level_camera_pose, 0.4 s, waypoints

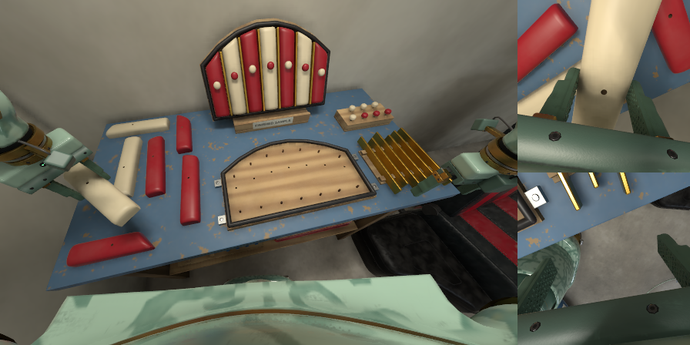R 446 377 191, 1 100 1, 100 -1 5, 110. L -382 345 188, 0 100 1, -55 1 -84, 52. Base. Head -3 57. Camera 482, 0 84 54, 100 0 0
R612594298501600501600499505110 L404586297500600501445501416052 B500500500 E500500

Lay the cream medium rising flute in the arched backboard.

L438584306500600501415501447041 E500501
